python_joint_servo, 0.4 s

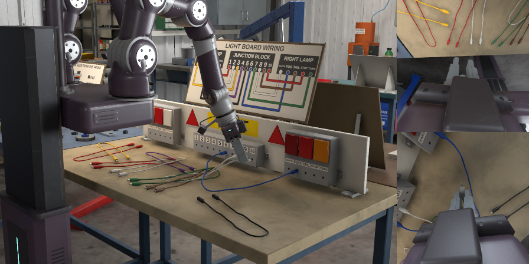R joints -1 16 74 73 -86 17 131, 438 -247 103, 27 -29 -92, -73 -68 0, 11. L joints 2 13 13 129 -5 35 -13, 303 210 266, -18 4 -98, -25 -97 1, 21. Torso joints 873. Base. Camera -748 -1298 530, 67 71 -21, 73 -69 0
right.servo_j([-0.023, 0.271, 1.295, 1.267, -1.493, 0.304, 2.289])
right.gripper.move(0.011)
left.servo_j([0.041, 0.232, 0.224, 2.256, -0.084, 0.606, -0.225])
left.gripper.move(0.021)
torso.move(0.873)
base.move(0.000, 0.000, 0.000)

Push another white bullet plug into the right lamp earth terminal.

right.servo_j([0.262, 0.502, 1.199, 1.002, -1.941, -0.049, 1.849])
right.gripper.move(0.000)
left.servo_j([0.040, 0.232, 0.224, 2.256, -0.086, 0.606, -0.222])
